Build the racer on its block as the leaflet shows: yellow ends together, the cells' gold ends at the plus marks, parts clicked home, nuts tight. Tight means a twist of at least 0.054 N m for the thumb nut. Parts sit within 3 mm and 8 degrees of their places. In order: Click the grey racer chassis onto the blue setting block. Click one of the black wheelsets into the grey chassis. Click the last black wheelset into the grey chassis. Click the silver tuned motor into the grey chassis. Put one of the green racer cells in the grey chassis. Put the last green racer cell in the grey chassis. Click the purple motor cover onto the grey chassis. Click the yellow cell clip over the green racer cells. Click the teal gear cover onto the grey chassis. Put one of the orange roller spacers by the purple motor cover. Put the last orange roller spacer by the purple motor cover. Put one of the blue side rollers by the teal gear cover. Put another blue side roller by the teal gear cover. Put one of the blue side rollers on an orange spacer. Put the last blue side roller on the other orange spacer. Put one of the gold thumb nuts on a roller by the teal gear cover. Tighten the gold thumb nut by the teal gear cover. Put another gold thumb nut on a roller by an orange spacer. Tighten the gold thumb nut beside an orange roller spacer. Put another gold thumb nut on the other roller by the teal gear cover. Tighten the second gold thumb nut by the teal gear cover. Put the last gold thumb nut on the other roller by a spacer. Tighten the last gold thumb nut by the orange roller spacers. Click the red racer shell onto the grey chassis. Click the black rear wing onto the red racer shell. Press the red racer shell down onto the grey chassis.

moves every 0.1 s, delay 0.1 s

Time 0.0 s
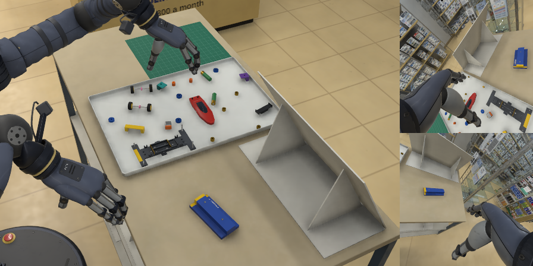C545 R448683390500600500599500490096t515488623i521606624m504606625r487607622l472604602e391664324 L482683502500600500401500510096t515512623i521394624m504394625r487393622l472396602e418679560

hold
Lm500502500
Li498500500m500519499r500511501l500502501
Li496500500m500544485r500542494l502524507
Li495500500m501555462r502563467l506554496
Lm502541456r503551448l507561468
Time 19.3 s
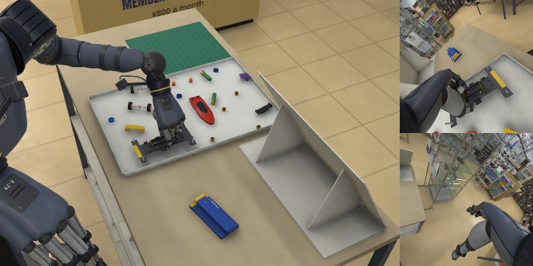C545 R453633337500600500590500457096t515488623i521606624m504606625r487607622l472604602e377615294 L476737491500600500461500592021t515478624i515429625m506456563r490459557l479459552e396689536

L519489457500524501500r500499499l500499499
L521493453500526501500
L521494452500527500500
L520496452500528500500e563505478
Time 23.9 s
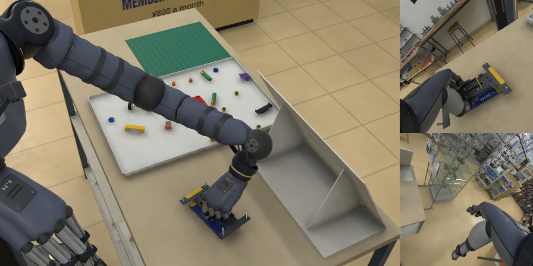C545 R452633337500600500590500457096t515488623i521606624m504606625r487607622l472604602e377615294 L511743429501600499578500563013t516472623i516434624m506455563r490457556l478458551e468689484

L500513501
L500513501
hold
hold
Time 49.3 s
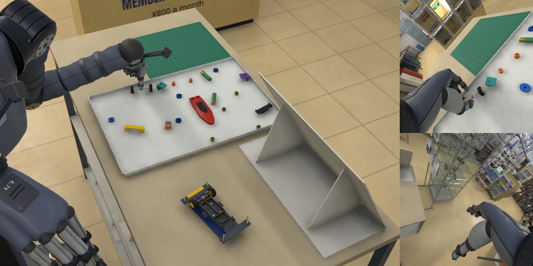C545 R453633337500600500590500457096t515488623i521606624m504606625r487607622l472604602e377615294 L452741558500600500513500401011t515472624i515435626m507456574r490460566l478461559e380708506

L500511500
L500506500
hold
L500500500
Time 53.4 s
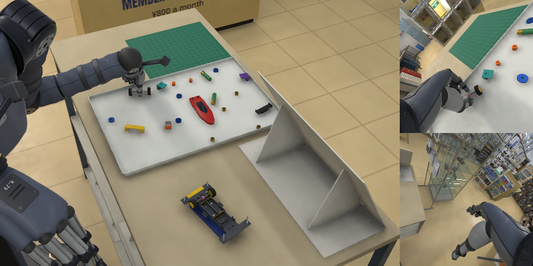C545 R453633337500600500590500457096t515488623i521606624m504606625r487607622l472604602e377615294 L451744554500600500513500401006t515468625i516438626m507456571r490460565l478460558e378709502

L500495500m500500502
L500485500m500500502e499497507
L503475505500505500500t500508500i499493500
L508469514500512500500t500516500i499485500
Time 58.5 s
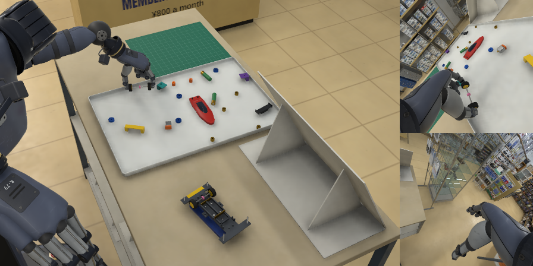C545 R453633337500600500590500457096t515488623i521606624m504606625r487607622l472604602e377615294 L453735551500600500400500491043t516493625i514413625m506456564r490459557l478459552e358689515

L521475458500494500500
L523476456499494500500m500499500r500499499
L523476455499494500500e521518498
L523477456500494500500e526520499
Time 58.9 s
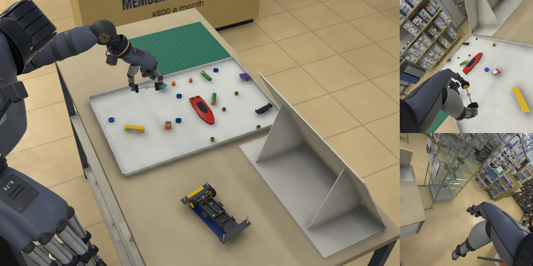C545 R453633337500600500590500457096t515488623i521606624m504606625r487607622l472604602e377615294 L462724533500600500401500483044t515493625i514413625m506455563r490458556l478458551e363695513

L523477455500494500500e533519502
L524479454500495501500e539519504
L524483453499495501500
L520489465499495500500
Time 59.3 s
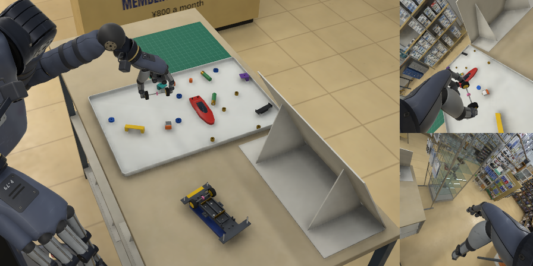C545 R453633337500600500590500457096t515488623i521606624m504606625r487607622l472604602e377615294 L472715513500600500403500474044t515493625i514413625m506455563r490458556l478458551e380703514

L510495484
L502499496
hold
hold
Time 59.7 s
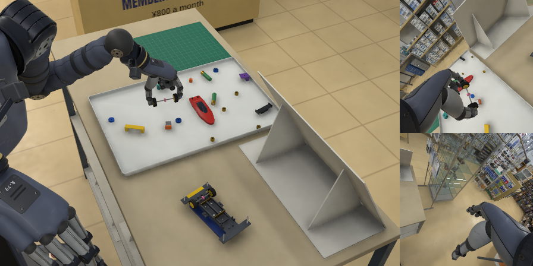C545 R453633337500600500590500457096t515488623i521606624m504606625r487607622l472604602e377615294 L476713506500600500404500471044t515493625i514413625m506455563r490458556l478458551e385705514

hold
hold
L502499499500501500500
L507496496500504500500e509498508
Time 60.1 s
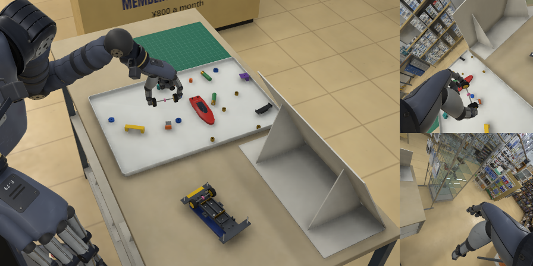C545 R453633337500600500590500457096t515488623i521606624m504606625r487607622l472604602e377615294 L476713506500600500404500471044t515493625i514413625m506455563r490458556l478458551e385705514

L515491491499509499500e518495516
L521487487498512498500e526492521
L525483483499515498500e533489525
L527479480499518499500e539484527
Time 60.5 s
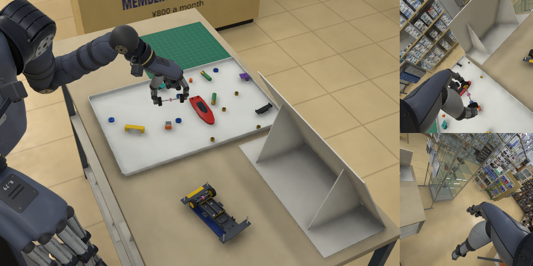C545 R453633337500600500590500457096t515488623i521606624m504606625r487607622l472604602e377615294 L483709502502600498401501485044t515493625i514413625m506455563r490458556l478458551e396702523

L526475479499519499500e541479528
L523473480500518499500t501458491r500499499e541475527
L520473481501517500500e539473525
L516475483501516501500e535472520
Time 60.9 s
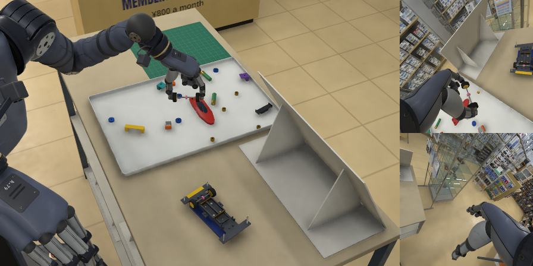C545 R453633337500600500590500457096t515488623i521606624m504606625r487607622l472604602e377615294 L493698493502600498401502512044t514493625i514413625m506455563r490457556l478458551e414691535

L512477486501513501500e529474516
L508481489501510500500e522479512
L505487493500507500500e514485508
L502493496e507492503
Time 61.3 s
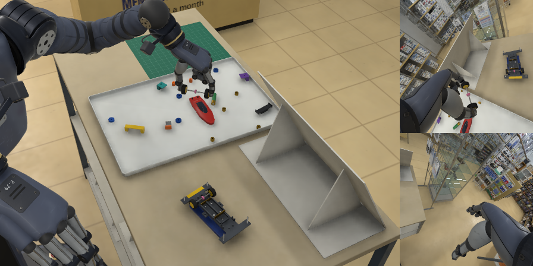C545 R453633337500600500590500457096t515488623i521606624m504606625r487607622l472604602e377615294 L498689487500600500405500530044t513493625i514413625m506455563r490457556l478458551e424682540

hold
L499500500500500500500
hold
hold
L502505493500497500500t504458491
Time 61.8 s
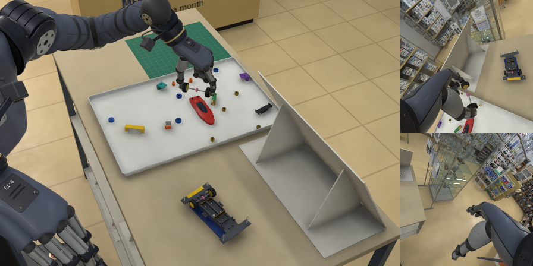C545 R453633337500600500591500457096t515488623i521606624m504606625r487607622l472604602e377615294 L498688487500600500405500532044t513493625i514413625m506455563r490457556l478458551e424681540

L505510484500493500500
L509517473500488500500
L511522464500484500500e531493493
L512524460500482500500e536511477
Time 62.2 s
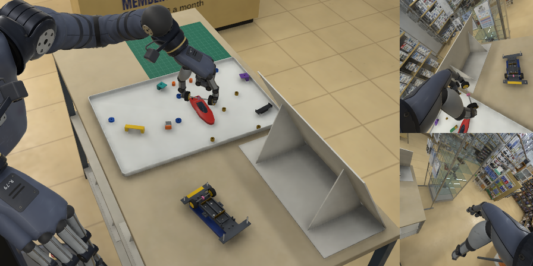C545 R453633337500600500590500457096t515488623i521606624m504606625r487607622l472604602e377615294 L500692480500600500402500522044t513493625i514413625m506455563r490457556l478458551e429679540

L513524459500482500500e536526462
L513526457500481500500e536527456
L513528455500480500500e532527450
L513529453500480499500
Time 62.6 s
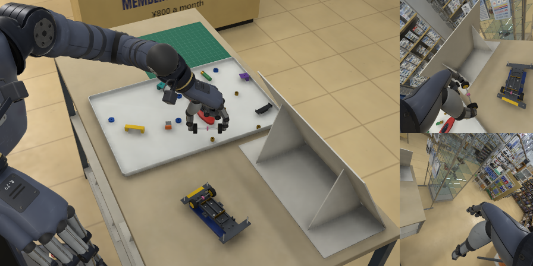C545 R453633337500600500590500457096t515488623i521606624m504606625r487607622l472604602e377615294 L507705460499600500400499490044t513493625i514413625m506455563r490457556l478458551e448690520

L513529452500480499500
L513529452500480500500
L513528453500480500500e509520434
L512527455500481500500
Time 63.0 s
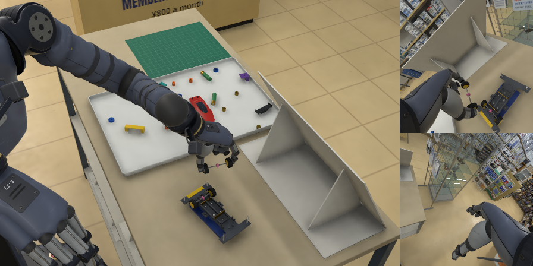C545 R453633337500600500590500457096t515488623i521606624m504606625r487607622l472604602e377615294 L512716442499600500407499464044t513493625i514413625m506455563r490457556l478458551e454698500

L511526458500482500500t505458491
L509521467500485499500
L507514477500490499500
L504508488500495499500
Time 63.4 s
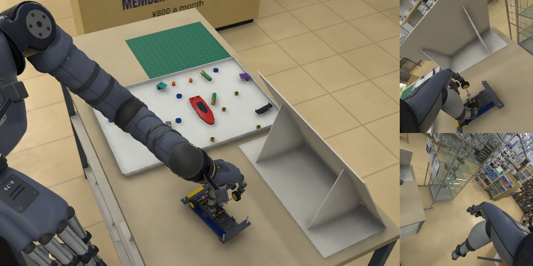C545 R453633336500600500590500457096t515488623i521606624m504606625r487607622l472604602e377615294 L517727423500600500420500439044t515493625i514413625m506455563r490457556l478458551e456702473

L501503496500498500500
hold
hold
L500509500
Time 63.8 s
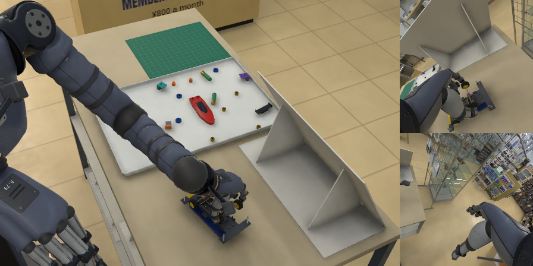C545 R453633337500600500590500457096t515488623i521606624m504606625r487607622l472604602e377615294 L518728421500600500422500437044t515493625i514413625m506455563r490457556l478458551e456702471

L500517499500501500500
L500520500
L500518500500501499500
L499514500
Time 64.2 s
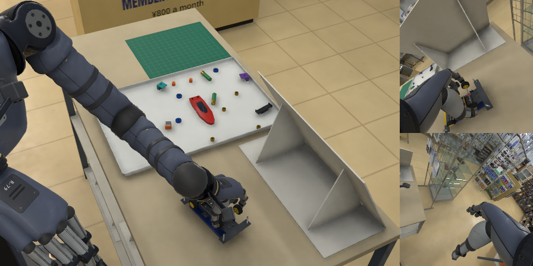C545 R453633337500600500590500457096t515488623i521606624m504606625r487607622l472604602e377615294 L518735421500600500422500438044t515493625i514413625m506455563r490457556l478458551e454704471

L499509500
L500507500
L500506500
L500504500
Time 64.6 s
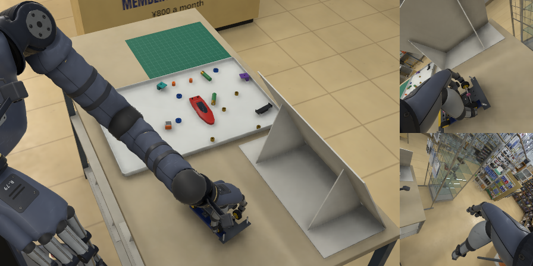C545 R453633337500600500590500457096t515488623i521606624m504606625r487607622l472604602e377615294 L518739421500600500422500438044t515493625i514413625m506455563r490457556l478458551e453705471

hold
hold
L500503500
L500506500
L500509500
